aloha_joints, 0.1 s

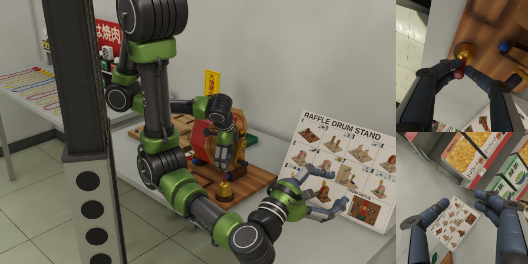R joints 64 -7 99 117 -106 49, 433 -421 378, 97 25 -4, 15 -69 -71, 42, tips 0 -30 145, 12 29 147, -12 29 147. L joints -29 -23 117 -31 -90 -98, 306 136 136, -9 -12 -99, 58 80 -15, 5, tips 0 12 145, 12 -9 146, -12 -12 147. Torso joints 798. Base. Camera 43 -1184 905, 12 90 -43, 99 -15 -3
[-0.510, -0.397, 2.043, -0.545, -1.576, -1.717, 0.04, 0.000, 0.012, 0.145, 0.012, -0.009, 0.146, -0.012, -0.012, 0.147, 1.122, -0.116, 1.724, 2.039, -1.848, 0.858, 0.33, 0.000, -0.030, 0.145, 0.012, 0.029, 0.147, -0.012, 0.029, 0.147, 0.798, 0.000, 0.000, 0.000]

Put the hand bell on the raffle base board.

[-0.528, -0.387, 2.024, -0.545, -1.577, -1.696, 0.00, 0.000, 0.001, 0.140, 0.012, -0.002, 0.143, -0.012, -0.001, 0.142, 1.122, -0.116, 1.724, 2.039, -1.849, 0.859, 0.33, 0.000, -0.030, 0.145, 0.012, 0.029, 0.147, -0.012, 0.030, 0.147, 0.798, 0.000, 0.000, 0.000]
